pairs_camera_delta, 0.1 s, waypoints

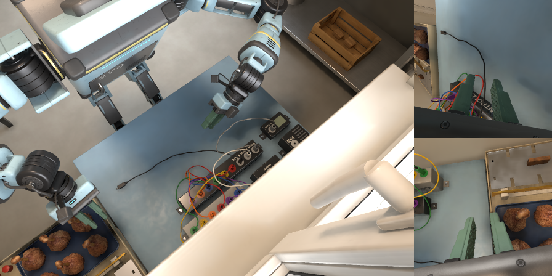R -291 216 762, 39 69 61, -69 66 -30, 23. L 5 -44 973, -59 67 45, 59 -3 81, 26. Base. Camera 991, 3 -39 -92

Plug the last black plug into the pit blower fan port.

R: position x=+0 y=+0 z=+1 rotation rx=+0.0 ry=-0.3 rz=-0.1 | L: position x=-52 y=+30 z=-11 rotation rx=-9.8 ry=+11.5 rz=+8.5 grip=-3 | base forward=+0 left=+0 turn_left=+0.0
